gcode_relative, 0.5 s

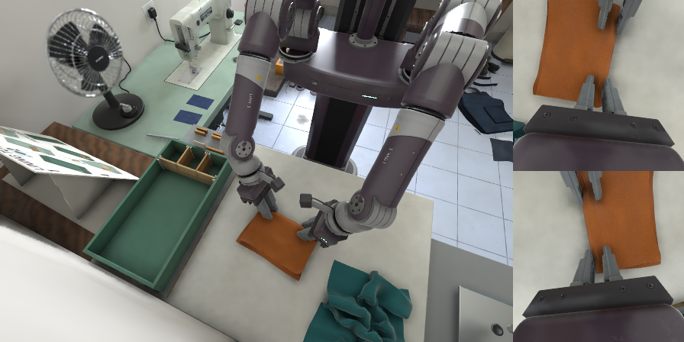R 549 -87 19, 17 42 -89, 98 -17 11, 20. L 567 21 20, 4 -44 -90, -99 12 -10, 20. Base. Camera 814 15 657, -49 -25 -84, -39 92 -4

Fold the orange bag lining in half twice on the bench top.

T1 G91 G1 X6.3 Y-2.0 Z4.3 A3.0 B16.4 C0.5 S16.7
T2 G91 G1 X7.2 Y-0.1 Z4.2 A2.1 B16.3 C0.7 S16.5
